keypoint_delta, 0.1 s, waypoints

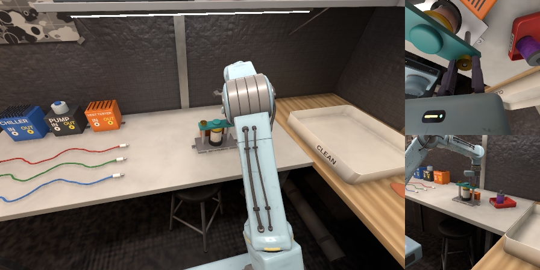R 128 441 659, -1 100 0, 47 0 88, 27. Base. Head -12 40. Camera 1425, 0 64 77, 100 0 0

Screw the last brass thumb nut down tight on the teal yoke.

R506500497505500528492500472 B500500500 E496499
